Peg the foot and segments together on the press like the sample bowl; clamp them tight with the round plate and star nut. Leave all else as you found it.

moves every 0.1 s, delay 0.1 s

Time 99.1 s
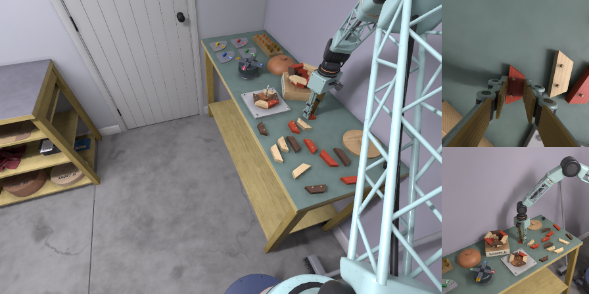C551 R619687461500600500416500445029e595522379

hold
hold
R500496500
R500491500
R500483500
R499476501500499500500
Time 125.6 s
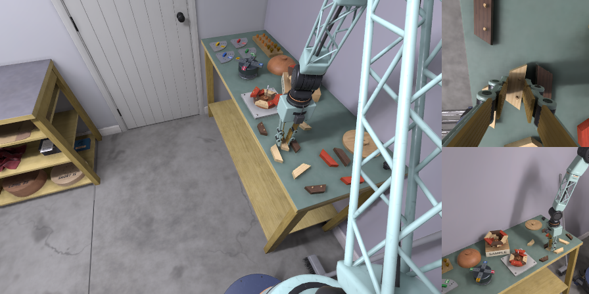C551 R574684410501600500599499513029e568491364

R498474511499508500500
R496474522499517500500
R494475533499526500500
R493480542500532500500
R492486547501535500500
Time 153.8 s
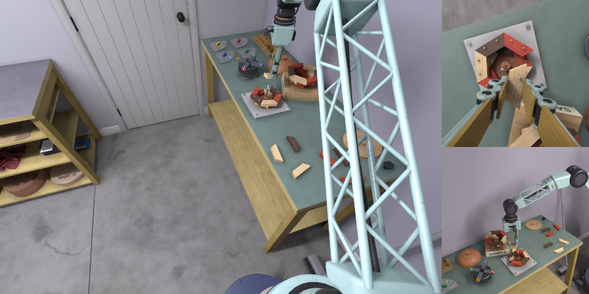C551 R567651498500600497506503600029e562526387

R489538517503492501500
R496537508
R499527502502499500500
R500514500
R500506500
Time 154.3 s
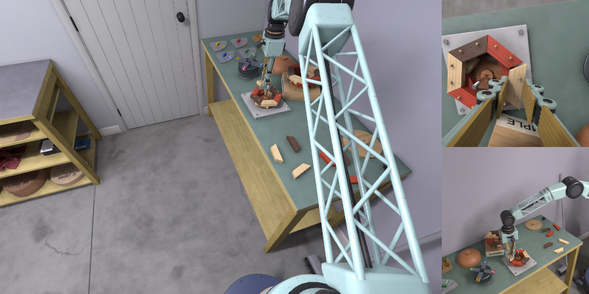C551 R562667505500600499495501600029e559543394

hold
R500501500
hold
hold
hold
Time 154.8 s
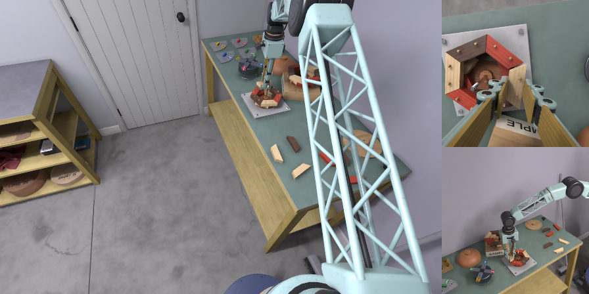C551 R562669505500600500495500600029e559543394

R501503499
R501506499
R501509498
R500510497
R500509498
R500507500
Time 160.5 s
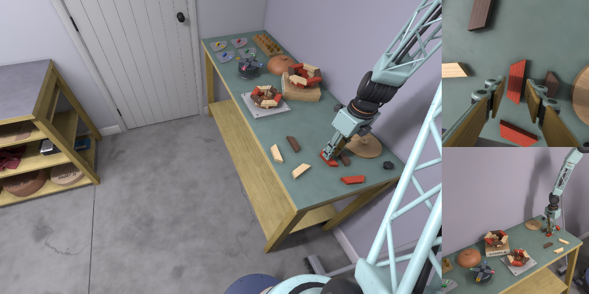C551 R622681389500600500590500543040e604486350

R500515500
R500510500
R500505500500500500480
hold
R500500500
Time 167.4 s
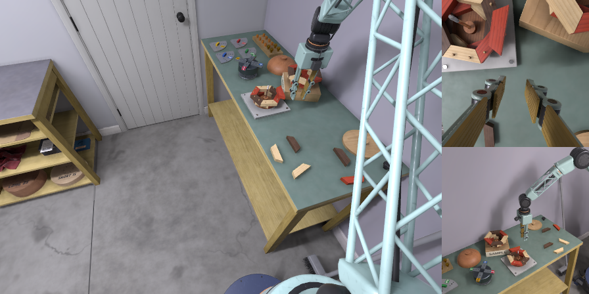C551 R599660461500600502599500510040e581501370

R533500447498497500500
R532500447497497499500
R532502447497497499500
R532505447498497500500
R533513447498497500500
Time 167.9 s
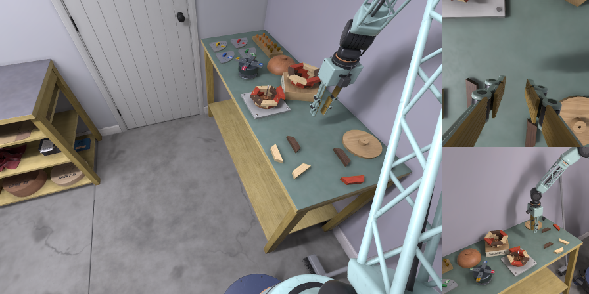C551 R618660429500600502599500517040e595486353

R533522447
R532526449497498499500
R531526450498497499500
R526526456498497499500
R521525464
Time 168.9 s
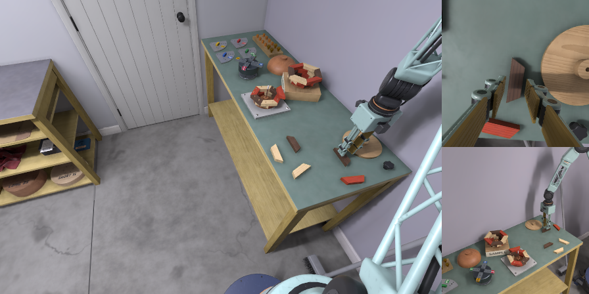C551 R641679392500600500597500523040e615489347

hold
R500502500
R500504500
R501509500
R501513500
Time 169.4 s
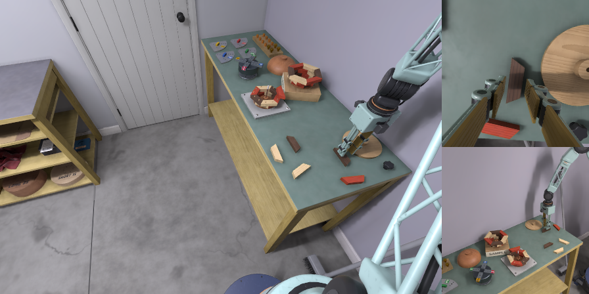C551 R641680392500600500597500523040e615490348

R500516500
R500514500
R500510500
R500505500500500500480
R500502500
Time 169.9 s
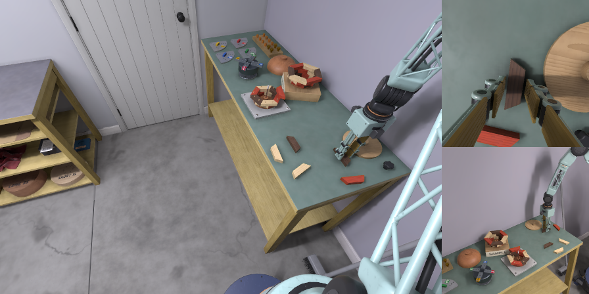C551 R641687392500600500597500523040e617495351

hold
hold
hold
R500497500
R500492500
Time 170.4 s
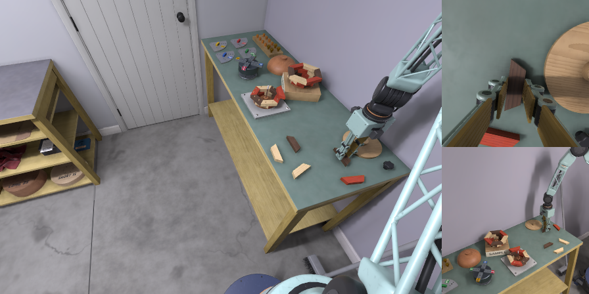C551 R641687392500600500597500523029e617495351

R500483499
R499477500500501500500
R496473505500503500500
R493472512500507500500
R486473525499514501500
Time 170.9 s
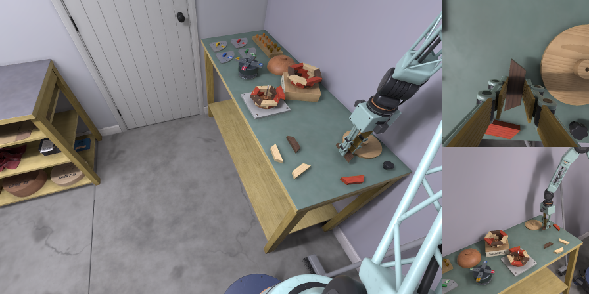C551 R640678393500600501598500521029e614488346

R478474537499520501500
R472475547500525500500
R469476551500529500500
R468483552501530500500
R468492553502530501500
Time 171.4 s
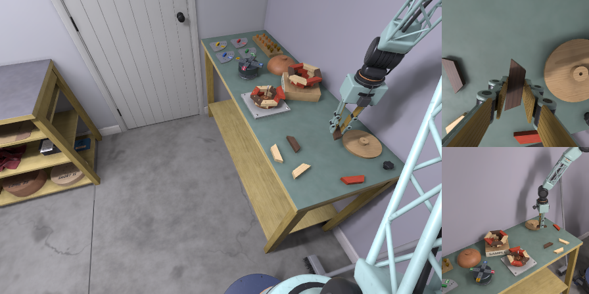C551 R626662416501600498597499474029e597485352

R468497553502530501500
R468500553502530501500
R468502553502529500500
R469502552502529500500
R468501553503530500500
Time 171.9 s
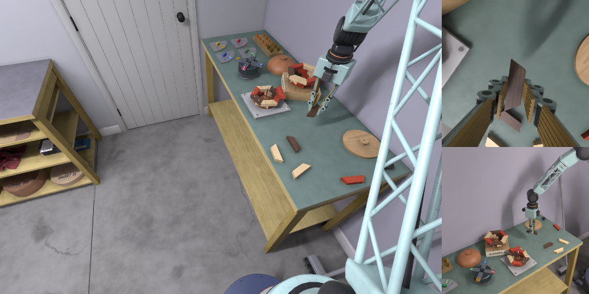C551 R610660442500600497571498429029e588494363

R468501553503530500500
R469501553503530500500
R469502553502530500500
R469502553502530500500
R469502553503530500500
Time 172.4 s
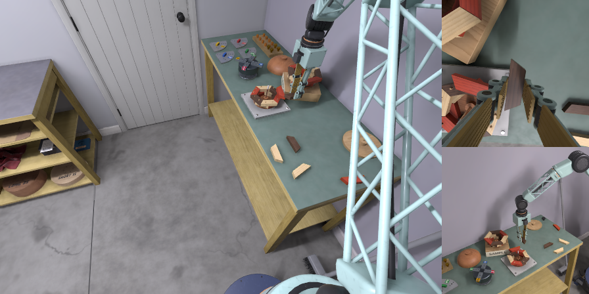C551 R593660471500600497520497402029e576510377

R469502553503529500500
R470503551503528500500
R474506545503525500500
R479507536503520500500
R487508523503513501500
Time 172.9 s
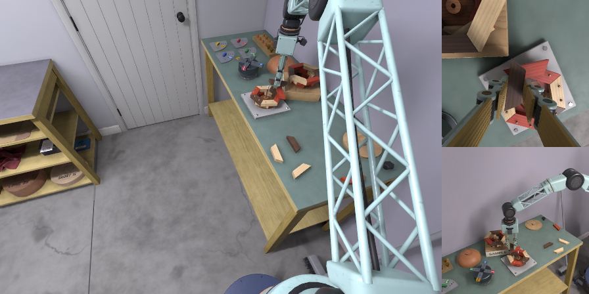C551 R575661500501600497462498407029e565540392

R495509511503506501500
R500505504
hold
R500500500500500500500
hold
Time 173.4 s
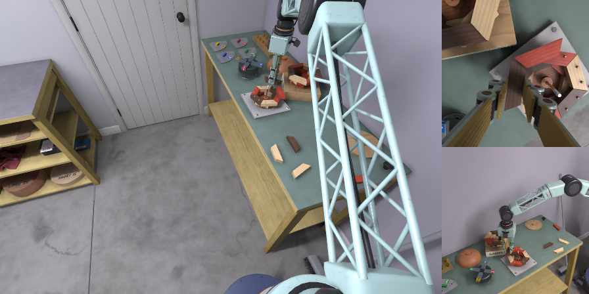C551 R572664505500600500455500411029e565542393

R500501500
hold
hold
R500503500
R500507499500500499500
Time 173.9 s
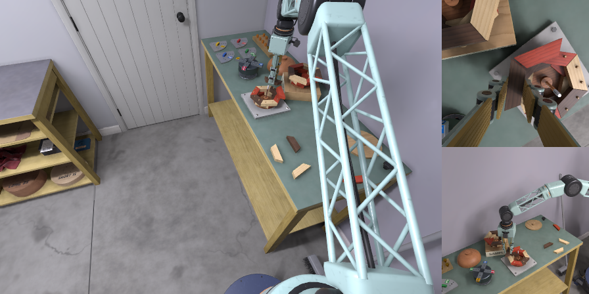C551 R572664505500600500454500411029e564543394

R499510499
R499510498
R499509498
R500507499
R500506500
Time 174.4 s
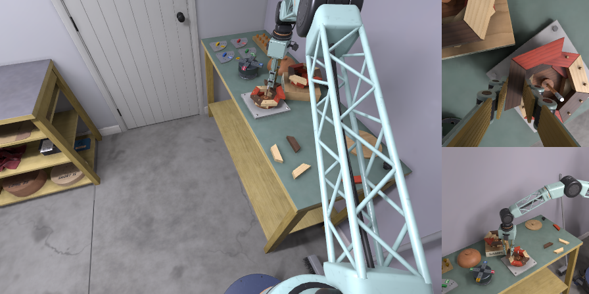C551 R572669504501600500454500411029e564544394

R500507500
R500509500
R500510500
hold
hold
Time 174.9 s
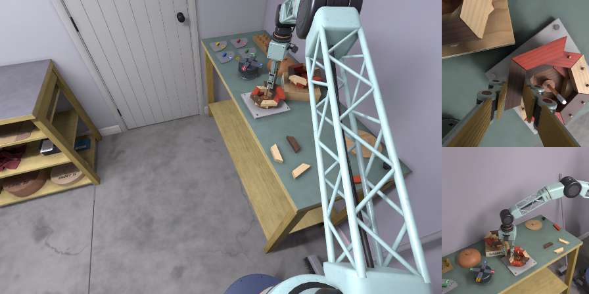C551 R572671505500600500455500411029e564545395

R500505500
R500502500500501499510
R500501500500501499505
hold
hold
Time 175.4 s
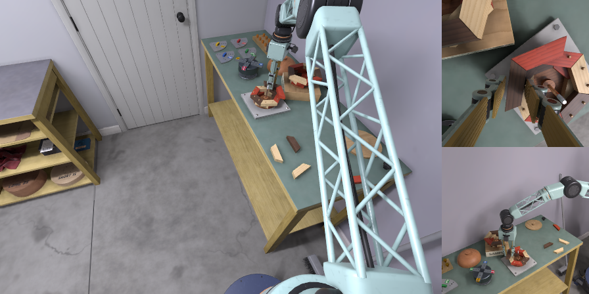C551 R572671504501600500454500411039e564545394

hold
hold
R500499500
R500496500
R500492500
R500485500
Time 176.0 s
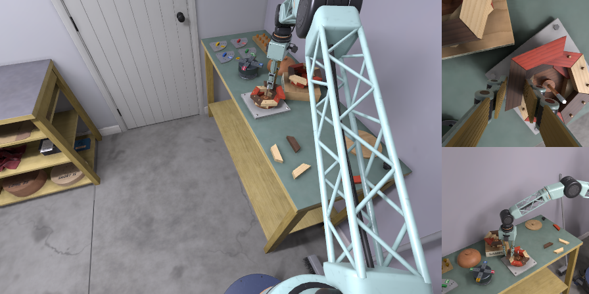C551 R572670504501600500454500411034e564544394

R501478500
R501474499
R501474496500501500506
R502474486499503500500
R504475473499506500500
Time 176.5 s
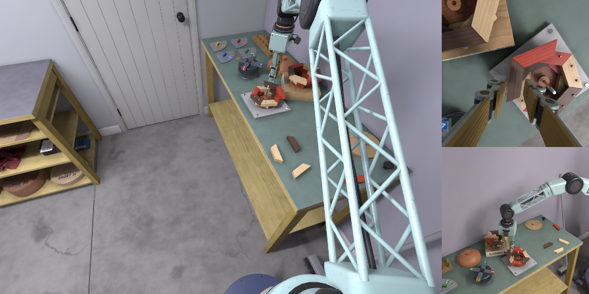C551 R572657503501600500453501412038e564533390

R507480461500510500500
R509486451499513501500
R511493445499514501500
R511498443498514500500
R510499441498515500500
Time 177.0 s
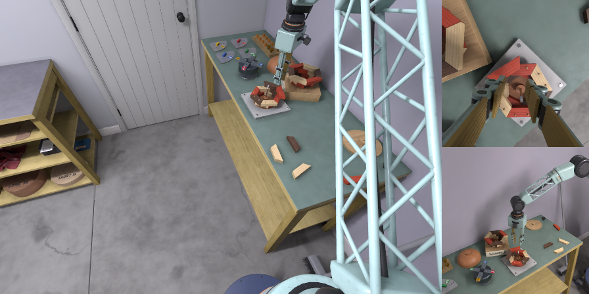C551 R577650478501600502435502424040e567503374

R510500442498515501500
R511506442497515501500
R511514442497515501500
R510525442497514500500
R511532441497514500500
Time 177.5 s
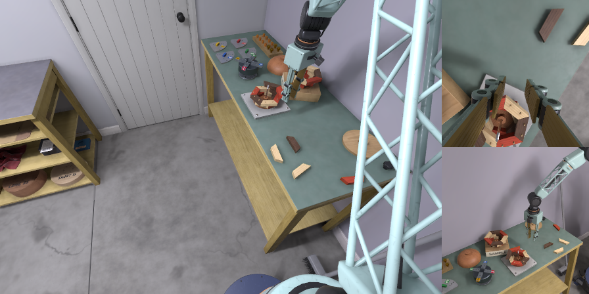C551 R582654446500600502416501446040e571486360

R511537443497515500500
R510538445498514500500
R508536450498512500500
R507532459498510500500
R504524475498507500500
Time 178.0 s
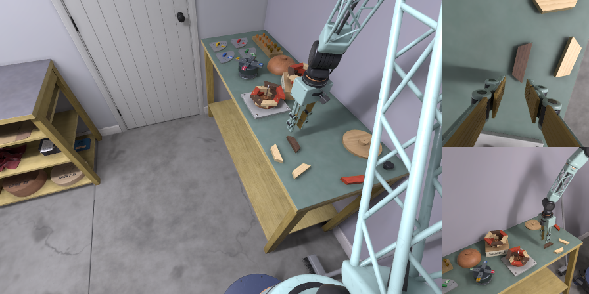C551 R588674416500600502405501469040e577486359

R502514488
R501505496498501500500
R501501499
hold
hold
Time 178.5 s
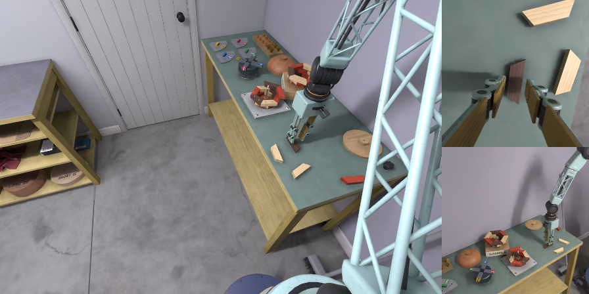C551 R589679411500600500404500473040e579488360

R500501501
R500504500
R500509500
R500513500
R500516500
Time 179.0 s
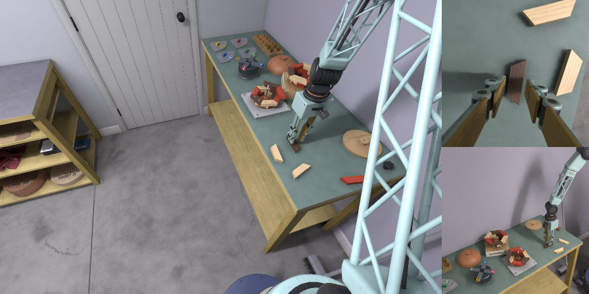C551 R589681411500600500404500473040e579490362

R500515500
R500510500
R500505500501501500480
hold
R500500500500500500500
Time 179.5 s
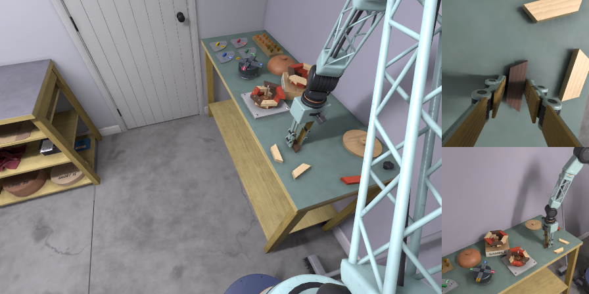C551 R589687411500600500403500474040e580495365

hold
hold
hold
hold
R500497499
R500492499
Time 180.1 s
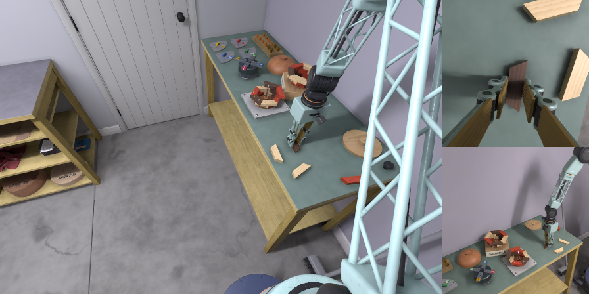C551 R589687411500600500403500474029e580495365

R500484500
R499477502
R496473506500498500500
R493473512500494500500
R485474526499489500500
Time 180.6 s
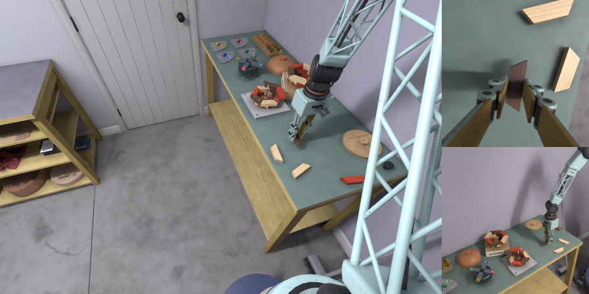C551 R587675414500600501405500470029e577486358

R477475539499485500500
R471478550500481500500
R468482555501478500500
R467490557501477500500
R467497557501478501500
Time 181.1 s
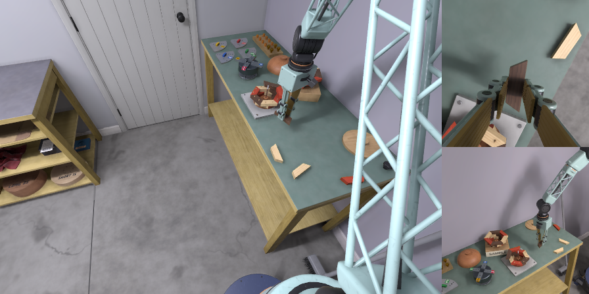C551 R574664437501600498419500441029e567488362

R467501557502478501500
R468501556503478501500
R472501549503481501500
R478502539503485501500
R486502524503490501500
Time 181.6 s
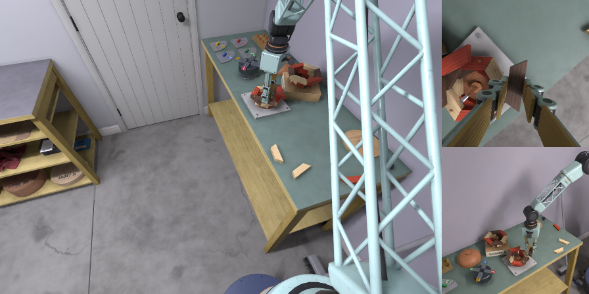C551 R556663467501600498450498413029e555506376

R494501512503495501500
R498501504
hold
hold
hold
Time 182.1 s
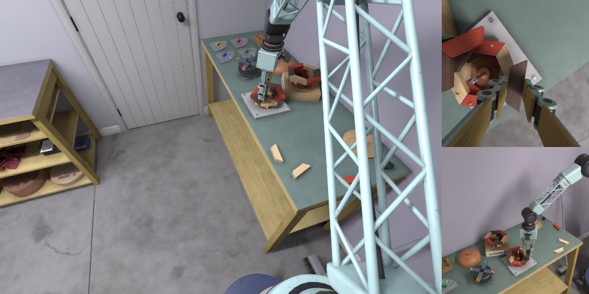C551 R554664471500600500454500411029e554507377

R500503500
R501507501500499501500
R501510502
R501511502
R501509501
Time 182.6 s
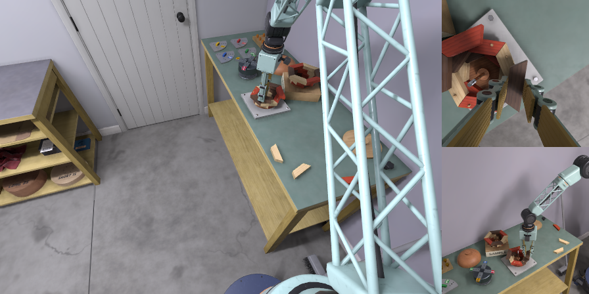C551 R554667471499600500455500411029e555510379

R501507500
R500506500
R500507500
R500508500
R500508500
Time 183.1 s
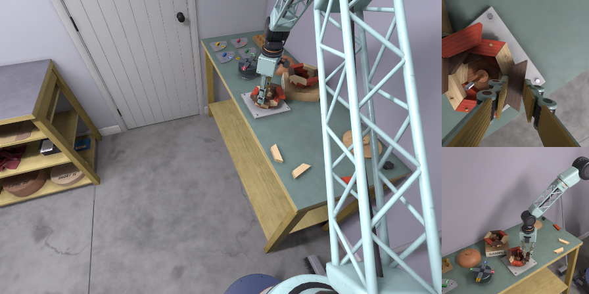C551 R555671471499600500455500411029e555511380

R500508500
hold
hold
R500504500
R500501500500500501510
R500500500500500500505
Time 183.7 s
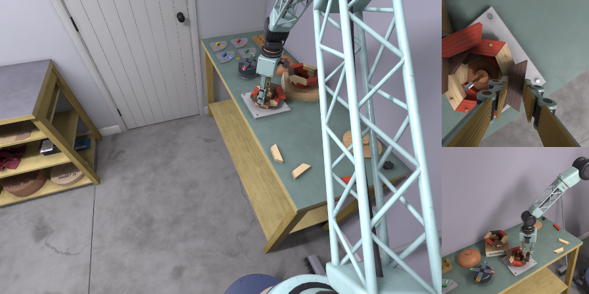C551 R555671471500600500455500411029e554512380

hold
hold
hold
R500497500
R500493500
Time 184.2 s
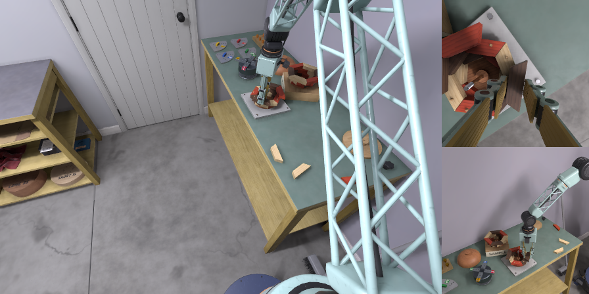C551 R555670471500600500455500411034e554511379

R500486499
R500481499
R502479494500498500500
R504481487499496500506
R509488474499492500500
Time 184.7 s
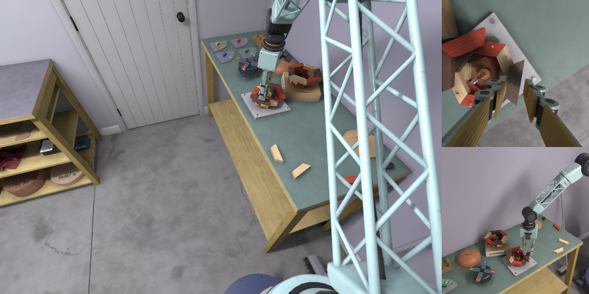C551 R556661468500600501458501409034e555504375

R513495462499487500500
R517498450499484501500
R519498445499483500500
R519499443499482500500
R518499443498481500500
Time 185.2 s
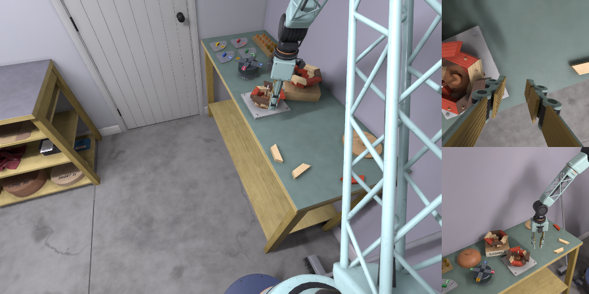C551 R563659445500600502483502402040e559490364

R519500443498481500500
R519501443497482499500
R520502442497482499500
R519505444497481499500
R519513444497481499500
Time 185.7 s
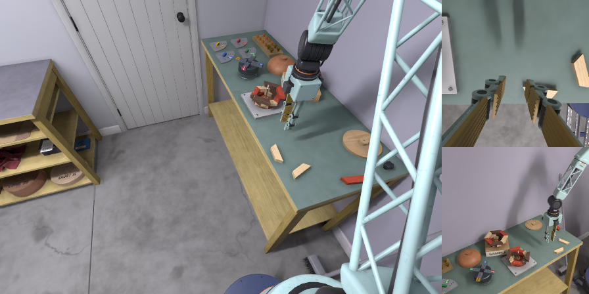C551 R574660413499600502519502402040e566476350

R519521443497482500500
R519526443498482500500
R518527445498482499500
R515526452498485499500
R512524462498488499500
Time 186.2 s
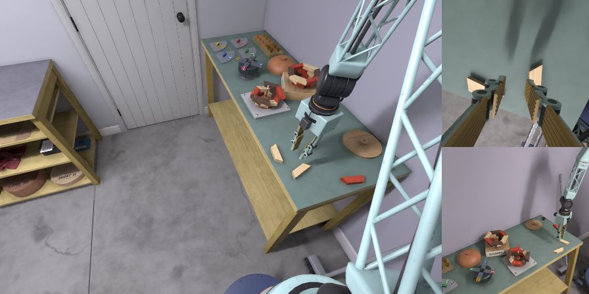C551 R584672382499600502551502414040e576474347

R508517476498492499500
R504509489
R501503497498499500500
hold
R499501500
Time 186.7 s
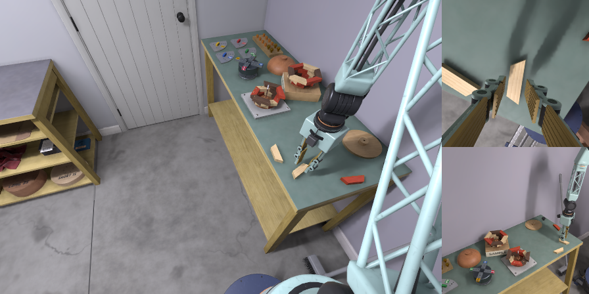C551 R587679373500600500560501420040e582478350

hold
hold
R500501500
R500504500
R500509500
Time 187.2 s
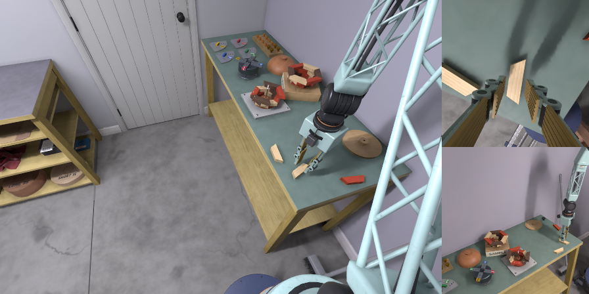C551 R587679373500600500560500420040e582479350

R500514500
R500516500
R500515500
R500510500
R500505500500500500480
